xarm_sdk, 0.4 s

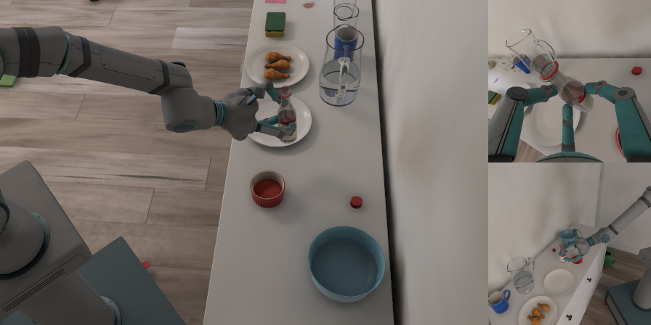R 707 -156 957, 83 -21 -51, -54 -51 -67, 47, tips 0 -32 177, 34 23 179, -25 9 176. Camera 190 -746 1868, 32 48 -81, 78 -62 -7
arm.set_servo_cartesian([707.1, -155.5, 956.8, -127.5, -32.8, -81.8])
arm.set_gripper_position(216)
arm.move_thumb(0.0, -32.1, 177.4)
arm.move_index(34.2, 22.7, 179.1)
arm.move_middle(-24.8, 9.5, 175.7)

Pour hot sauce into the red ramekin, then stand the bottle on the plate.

arm.set_servo_cartesian([750.4, -81.8, 934.5, -123.5, -25.6, -89.2])
arm.set_gripper_position(149)
arm.move_thumb(0.0, -23.9, 174.2)
arm.move_index(18.8, 8.1, 172.0)
arm.move_middle(-16.0, 11.1, 172.7)
